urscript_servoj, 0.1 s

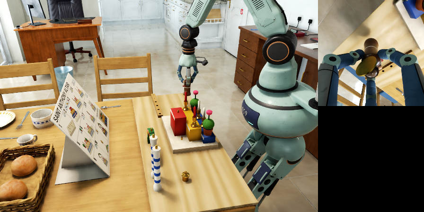R joints 40 22 125 10 28 -67, 286 -253 156, 0 0 -100, 95 32 0, 29, tips 0 -23 146, 20 11 146, -18 10 146. Torso joints 284. Base. Camera 636 922 663, -15 -87 -47, -98 18 -2
servoj([0.6945, 0.3755, 2.1877, 0.1745, 0.4819, -1.1665])
rq_move(204)
set_thumb([0.000, -0.023, 0.146])
set_index([0.020, 0.011, 0.146])
set_middle([-0.018, 0.010, 0.146])
set_torso([0.284])
set_base([0.000, 0.000, 0.0000])

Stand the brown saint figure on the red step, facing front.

servoj([0.6625, 0.3321, 2.1978, 0.1752, 0.5129, -0.9705])
rq_move(231)
set_thumb([0.000, -0.015, 0.143])
set_index([0.009, 0.005, 0.141])
set_middle([-0.008, 0.005, 0.141])
